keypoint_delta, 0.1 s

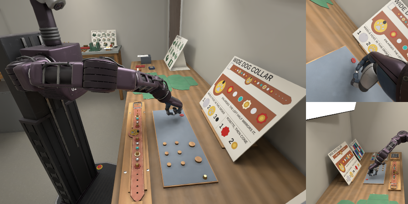R 87 428 650, 0 100 0, 96 0 27, 2, tips 14 28 90, 15 49 92, 6 36 57, -8 35 51, -18 33 47. Camera 1339, -2 48 88, 100 4 0

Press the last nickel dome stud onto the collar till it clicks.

R463488507503501502494501499t500503499i500498499m500500500r500500500l500500500
